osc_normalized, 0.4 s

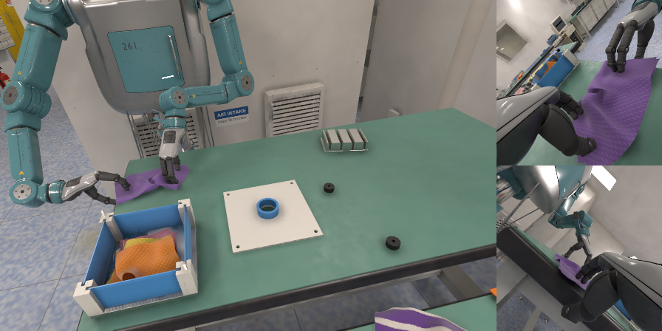R 408 -139 -10, -3 70 -72, -3 72 70, 55, tips 15 12 124, 21 82 126, 4 82 125. L 389 32 16, 0 -1 -100, -98 21 0, 50, tips 15 -14 124, 21 -79 125, 4 -79 125. Base. Camera 1102 175 503, -81 10 -57, 18 98 -8

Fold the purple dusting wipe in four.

[0.004, 0.002, -0.017, 0.000, 0.000, 0.000, -0.15, 0.000, 0.000, 0.000, 0.000, 0.000, 0.000, 0.000, 0.000, 0.000, 0.000, 0.000, 0.000, 0.000, 0.000, 0.000, -0.05, 0.000, 0.000, 0.000, 0.000, 0.000, 0.000, 0.000, 0.000, 0.000, 0.000, 0.000, 0.000]
